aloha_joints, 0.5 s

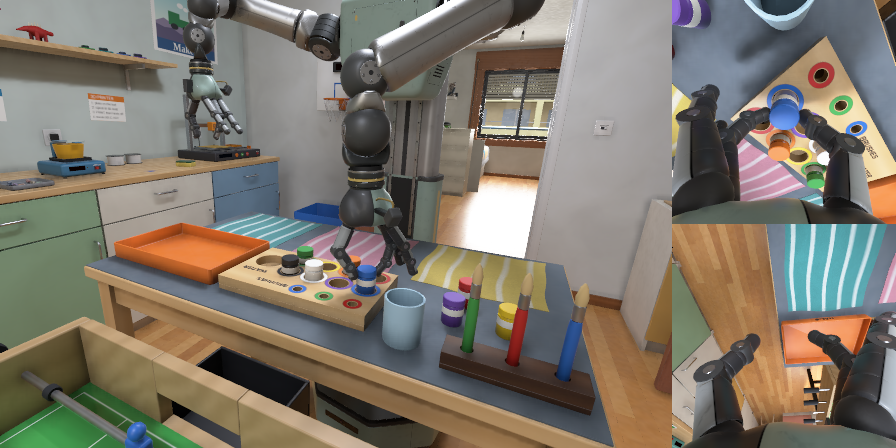R joints 124 56 -132 113 -70 11 44, 479 -339 270, 1 1 -100, -15 99 1, 56, tips 0 -38 145, 23 99 132, 0 36 147, -23 99 132. L joints 84 29 -116 72 -63 3 -81, 581 252 67, -4 4 -100, 82 -57 -5, 28, tips 0 24 144, 23 -78 146, 0 -22 146, -23 -78 146. Torso joints 848. Base. Camera 1072 542 318, -77 -56 -29, -59 80 2
[1.461, 0.511, -2.026, 1.250, -1.106, 0.060, -1.408, 0.22, 0.000, 0.024, 0.144, 0.023, -0.078, 0.146, 0.000, -0.022, 0.146, -0.023, -0.078, 0.146, 2.161, 0.979, -2.305, 1.977, -1.227, 0.198, 0.763, 0.44, 0.000, -0.038, 0.145, 0.023, 0.099, 0.132, 0.000, 0.036, 0.147, -0.023, 0.099, 0.132, 0.848, 0.000, 0.000, 0.000]

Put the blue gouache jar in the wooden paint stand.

[1.448, 0.505, -2.029, 1.236, -1.095, 0.058, -1.413, 0.11, 0.000, 0.012, 0.141, 0.023, -0.078, 0.146, 0.000, -0.004, 0.140, -0.023, -0.078, 0.146, 2.161, 0.979, -2.305, 1.977, -1.227, 0.198, 0.763, 0.45, 0.000, -0.038, 0.145, 0.023, 0.103, 0.128, 0.000, 0.036, 0.147, -0.023, 0.103, 0.128, 0.849, 0.000, 0.000, 0.000]
